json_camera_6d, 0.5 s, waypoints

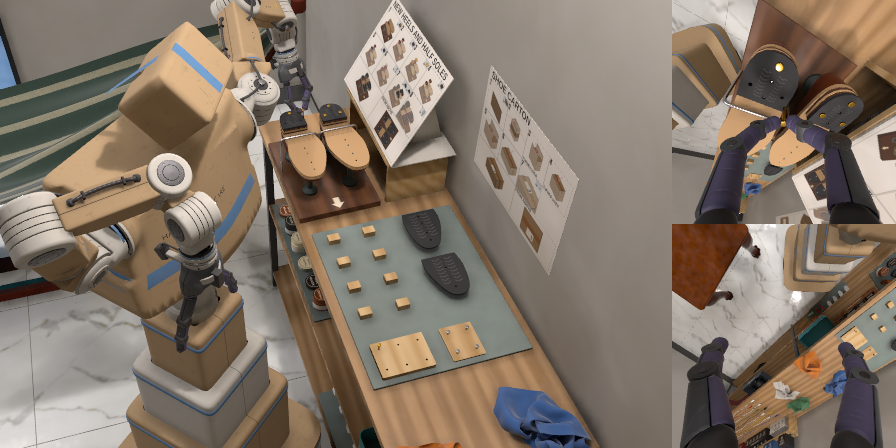R -222 157 1406, -2 70 71, 51 -61 61, 126, tips 0 -74 146, 0 74 147. L -97 -332 2308, 23 82 53, 66 -53 53, 5, tips 0 11 146, 0 -11 147. Base. Camera 1619, 1 -70 -72
{"right": {"position": [-0.222, 0.157, 1.406], "rotation": [-0.862, -0.371, 0.345, 0.507, -0.611, 0.609], "gripper": 0.126, "thumb": [0.000, -0.074, 0.146], "index": [0.000, 0.074, 0.147]}, "left": {"position": [-0.097, -0.332, 2.308], "rotation": [-0.712, -0.234, 0.662, 0.664, -0.528, 0.529], "gripper": 0.005, "thumb": [0.000, 0.011, 0.146], "index": [0.000, -0.011, 0.147]}, "base": [0.000, 0.000, 0.000]}

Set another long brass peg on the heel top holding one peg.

{"right": {"position": [-0.222, 0.158, 1.406], "rotation": [-0.862, -0.372, 0.345, 0.507, -0.611, 0.608], "gripper": 0.126, "thumb": [0.000, -0.074, 0.146], "index": [0.000, 0.074, 0.147]}, "left": {"position": [-0.098, -0.333, 2.310], "rotation": [-0.715, -0.245, 0.655, 0.664, -0.530, 0.528], "gripper": 0.000, "thumb": [0.000, 0.007, 0.144], "index": [0.000, -0.005, 0.145]}, "base": [0.000, 0.000, 0.000]}
